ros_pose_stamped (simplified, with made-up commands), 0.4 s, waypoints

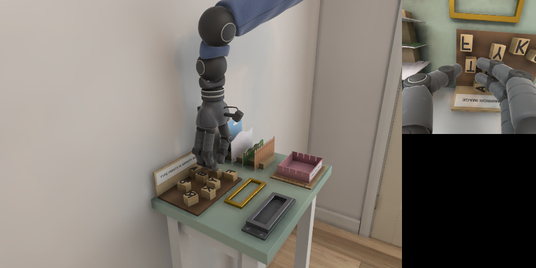R 723 -70 49, 0 1 -100, -14 99 1, 24, tips 0 -24 177, 15 23 178, -15 23 178. Camera 215 443 409, 69 -63 -36, -69 -72 -5
pose: {position: {x: 0.7232, y: -0.0700, z: 0.0495}, orientation: {x: 0.071, y: -0.997, z: -0.003, w: 0.002}}
gripper: {position: 0.0245}
thumb: {thumb_x: 0.0000, thumb_y: -0.0243, thumb_z: 0.1765}
index: {index_x: 0.0152, index_y: 0.0227, index_z: 0.1782}
middle: {middle_x: -0.0152, middle_y: 0.0227, middle_z: 0.1782}

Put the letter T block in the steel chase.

pose: {position: {x: 0.7232, y: -0.0726, z: 0.0407}, orientation: {x: 0.071, y: -0.998, z: -0.003, w: 0.002}}
gripper: {position: 0.0248}
thumb: {thumb_x: 0.0000, thumb_y: -0.0248, thumb_z: 0.1770}
index: {index_x: 0.0152, index_y: 0.0231, index_z: 0.1785}
middle: {middle_x: -0.0152, middle_y: 0.0231, middle_z: 0.1785}
